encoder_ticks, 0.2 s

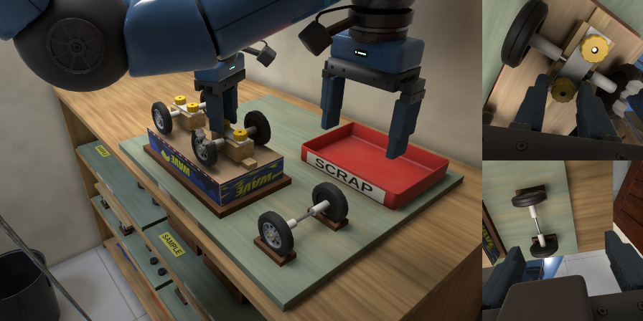R joints 15 25 84 0 -109 -17, 562 -346 1025, 0 0 -100, 4 -100 0, 94. L joints -32 28 65 0 -93 146, 524 -61 947, 0 0 -100, -91 -40 0, 35. Torso joints 831. Base. Camera 190 -615 1248, 48 71 -52, 82 -57 -3
2221,2333,3001,2050,809,1852,94,1685,2368,2784,2048,992,3706,35,831,0,0,2048

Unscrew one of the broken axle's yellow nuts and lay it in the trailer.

2221,2333,3001,2050,809,1852,94,1685,2369,2782,2048,993,3399,35,831,0,0,2048
